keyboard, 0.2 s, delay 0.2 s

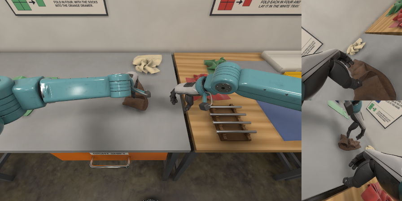R 124 424 347, 0 100 0, -70 0 71, 40, tips 15 19 124, 21 74 125, 4 74 125. L -76 424 443, 1 96 26, -2 26 -96, 55, tips 15 -11 124, 21 -82 125, 4 -82 125. Base. Head 0 49. Camera 1316, 0 75 66, 100 0 0

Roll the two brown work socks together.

L> d1 f9 s6 i1 e2 x1
